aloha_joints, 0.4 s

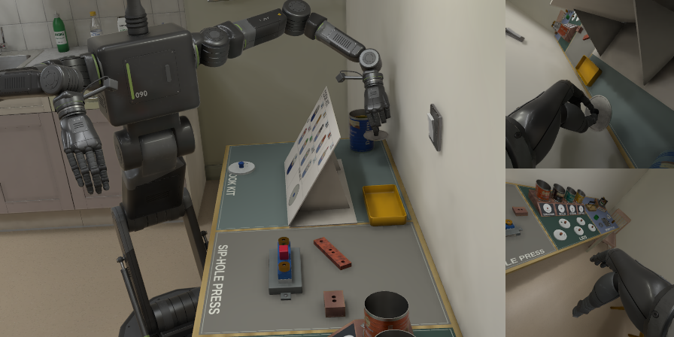R joints 112 56 -100 98 -102 69 -135, 537 -282 335, 0 1 -100, 100 0 0, 96, tips 15 -12 123, 21 106 124, 4 106 125, -13 107 122, -28 104 102. L joints 60 104 -88 81 144 -45 -92, 296 638 131, 12 15 -98, -79 61 0, 1, tips 15 -36 124, 16 -59 125, 6 -45 63, -10 -43 56, -22 -42 51. Torso joints 390. Base. Camera 1829 -467 925, -83 36 -43, 43 90 -8
[1.050, 1.813, -1.537, 1.412, 2.509, -0.783, -1.606, 0.01, 0.015, -0.036, 0.124, 0.016, -0.059, 0.125, 0.006, -0.045, 0.063, -0.010, -0.043, 0.056, -0.022, -0.042, 0.051, 1.948, 0.985, -1.741, 1.718, -1.785, 1.202, -2.351, 1.00, 0.015, -0.012, 0.123, 0.021, 0.106, 0.124, 0.004, 0.106, 0.125, -0.013, 0.107, 0.122, -0.028, 0.104, 0.102, 0.390, 0.000, 0.000, 0.000]

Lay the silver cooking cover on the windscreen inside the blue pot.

[1.111, 2.039, -1.571, 1.471, 2.541, -0.893, -1.650, 0.00, 0.016, -0.047, 0.120, 0.018, -0.047, 0.121, 0.006, -0.045, 0.063, -0.011, -0.043, 0.055, -0.021, -0.041, 0.051, 1.949, 0.984, -1.740, 1.719, -1.785, 1.203, -2.351, 1.00, 0.015, -0.012, 0.123, 0.021, 0.106, 0.124, 0.004, 0.106, 0.125, -0.013, 0.107, 0.122, -0.028, 0.104, 0.102, 0.390, 0.000, 0.000, -0.001]
